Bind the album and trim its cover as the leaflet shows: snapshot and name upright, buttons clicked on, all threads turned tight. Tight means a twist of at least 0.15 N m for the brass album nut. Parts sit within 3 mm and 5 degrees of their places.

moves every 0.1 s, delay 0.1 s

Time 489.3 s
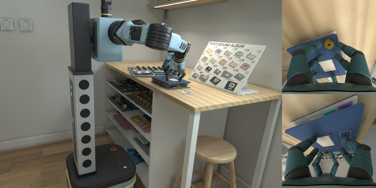C517 R554558544494583556401500489058t519463631i519537631m481537631r481463631e520500447 L556558575503600492594500534033t519525631i519475631m481476631r481524631e497486628

L508500507500425500500
L506500509500425500500
L505500511500425500500
L502500511500424500500
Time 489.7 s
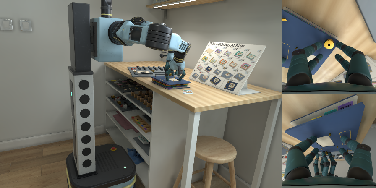C517 R554558544494583556401500489058t519463631i519537631m481537631r481463631e520500447 L559558578508600497539500592033t519525631i519475631m481476631r481524631e497482626

L500501511500428500500
L499501508500448500500
Rt500499500 L499501505500470500500
L500503502
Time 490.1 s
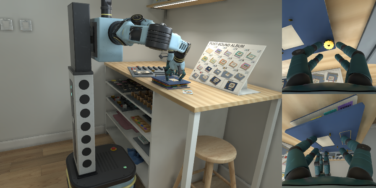C517 R554558543494583556401500490058t519463631i519537631m481537631r481463631e520500447 L559558581508600502476500597033t519525631i519475631m481476631r481524631e496480624

L500505501
hold
Rt500499501
hold
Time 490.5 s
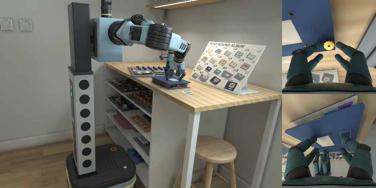C517 R554558543494583556401500490058t519463631i519537631m481537631r481463631e520500447 L559560581508600502472500596033t519525631i519476631m481476631r481524631e496480623

L499501501
Li500500501
hold
hold
Rt500499500 L499498500
L499496500
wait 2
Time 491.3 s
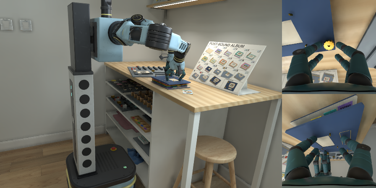C517 R554558543494583556401500490058t518463631i519537631m481537631r481463631e520500447 L559559581508600502473500596033t519525631i519476631m481476631r481524631e496480623

hold
hold
Rt501499500i500503501
Rt501499499
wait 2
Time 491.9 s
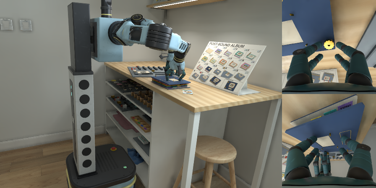C517 R554558543494583556401500490058t519463631i519537631m481537631r481463631e520500447 L559559581508600502473500596033t519525631i519476632m481476631r481524631e496480623

Lt500494500i500506500m500505500r500496500
hold
Rt500500501 Lt500494499i500506499m500505500r500496500
Ri500502500 Lm500504500r500496500
